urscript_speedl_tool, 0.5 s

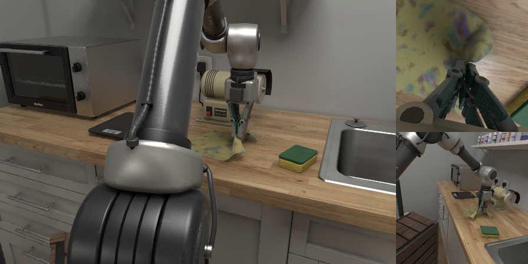R 116 324 868, 0 100 0, 90 0 -44, 3. Camera 1289, 0 36 93, 100 0 0

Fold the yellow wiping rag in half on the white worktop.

speedl(in_tool([0.003, -0.116, 0.003, 0.01, 0.00, 0.11]), a=5)
rq_move(242)
